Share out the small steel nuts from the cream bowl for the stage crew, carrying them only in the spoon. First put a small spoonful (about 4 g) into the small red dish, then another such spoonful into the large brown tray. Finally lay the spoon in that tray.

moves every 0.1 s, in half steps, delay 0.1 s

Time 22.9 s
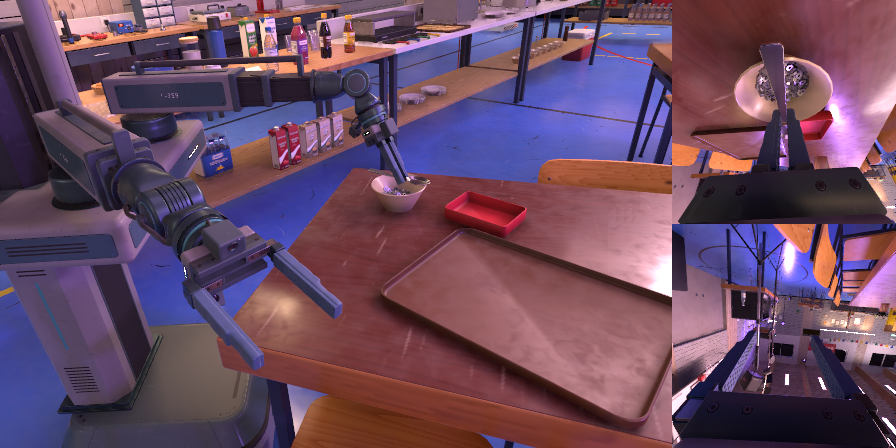C529 R486571332566517427575500567080e429560397 L532613500539584462569501573008e483560527

R499444502e499454502 L497444501e498454503
R499454502e500456500 L499452502e503456499
R499470502e500466500 L500468500e507466497
hold
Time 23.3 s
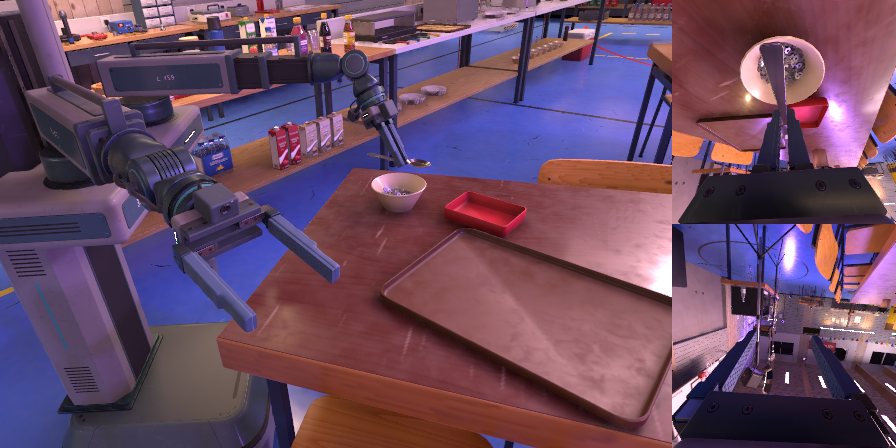C529 R486561332566517426575500567080e429550397 L532602501540583462569501573008e483550528

hold
hold
hold
L493502507503502502500
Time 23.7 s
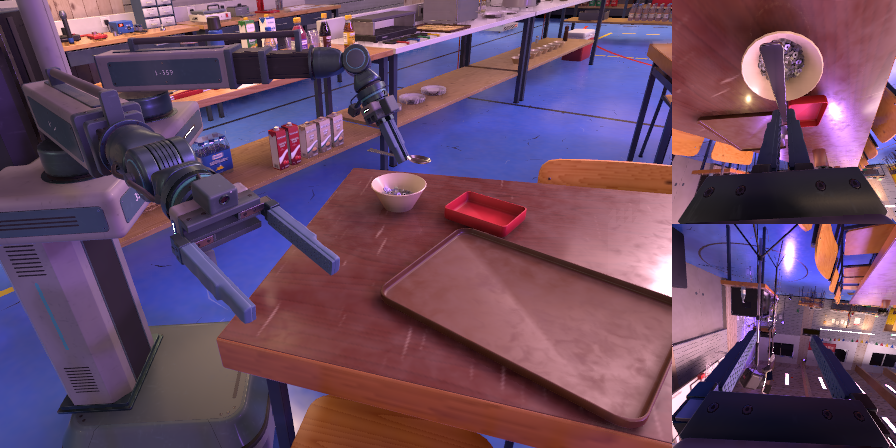C529 R486559332566517427575500567080e429548397 L532601500539584462569501573008e483548527

L485508514507502507500
L476518525513500514500
L468524532518500520500
L463528535523500523500
